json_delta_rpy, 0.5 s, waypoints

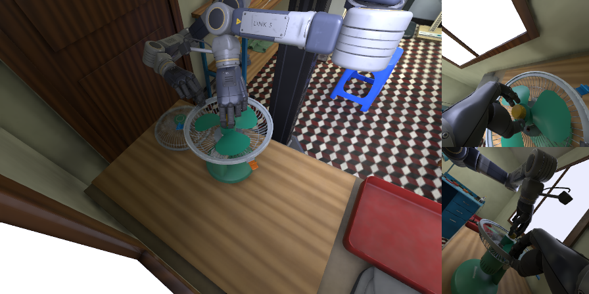R 432 -132 228, 16 63 -76, 20 74 65, 0, tips 14 40 124, 23 54 125, 8 55 125, -10 43 56, -22 41 51. L 464 -2 255, 1 0 -100, -78 -63 -1, 34, tips 15 -22 124, 24 -71 126, 6 -71 125, -10 -40 66, -21 -40 59. Base. Camera 788 240 686, -44 -38 -82, -56 82 -8

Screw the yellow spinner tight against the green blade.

{"right": {"position": {"x": -0.1, "y": 0.9, "z": -3.4}, "rotation": {"roll": -0.2, "pitch": 0.1, "yaw": 0.2}, "thumb": {"thumb_x": 5.1, "thumb_y": 22.6, "thumb_z": -9.9}, "index": {"index_x": -3.5, "index_y": -18.3, "index_z": -8.1}, "middle": {"middle_x": -1.9, "middle_y": -10.6, "middle_z": -5.3}, "ring": {"ring_x": -0.1, "ring_y": 0.3, "ring_z": -0.2}, "little": {"little_x": 0.4, "little_y": 0.0, "little_z": 0.0}}, "left": {"position": {"x": 0.3, "y": 1.3, "z": -0.2}, "rotation": {"roll": 0.0, "pitch": 0.3, "yaw": 1.2}, "grip": 0.25, "thumb": {"thumb_x": 0.0, "thumb_y": -5.0, "thumb_z": 0.0}, "index": {"index_x": -1.0, "index_y": 6.0, "index_z": -1.0}, "middle": {"middle_x": 0.0, "middle_y": 4.0, "middle_z": 0.0}, "ring": {"ring_x": -0.1, "ring_y": 0.1, "ring_z": -0.1}, "little": {"little_x": 0.3, "little_y": 0.0, "little_z": 0.1}}}
